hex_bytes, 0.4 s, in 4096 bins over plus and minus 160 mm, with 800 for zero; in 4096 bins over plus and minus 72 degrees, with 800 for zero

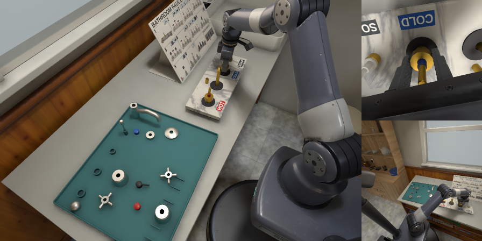R 192 676 802, 0 100 0, -29 0 -96, 35. Base. Camera 749, -1 81 59, 100 2 0

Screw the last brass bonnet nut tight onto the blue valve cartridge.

7F88048017FF7F5C4189D800800800
